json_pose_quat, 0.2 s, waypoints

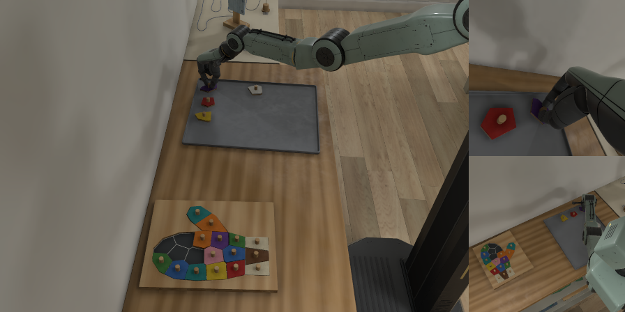R 741 -452 32, 2 -2 -100, 77 -63 3, 1, tips 19 41 149, 21 69 150, 8 53 86, -13 49 77. Base. Camera 586 976 1046, 3 -72 -70, -100 -5 1
{"arm": {"position": [0.741, -0.452, 0.032], "rotation": [0.014, 0.904, 0.428, 0.006], "gripper": 0.001, "thumb": [0.019, 0.041, 0.149], "index": [0.021, 0.069, 0.150], "middle": [0.008, 0.053, 0.086], "ring": [-0.013, 0.049, 0.077]}, "base": [0.000, 0.000, 0.000]}

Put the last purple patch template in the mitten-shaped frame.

{"arm": {"position": [0.741, -0.452, 0.042], "rotation": [0.014, 0.902, 0.431, 0.008], "thumb": [0.019, 0.044, 0.149], "index": [0.021, 0.067, 0.149], "ring": [-0.013, 0.049, 0.076]}}
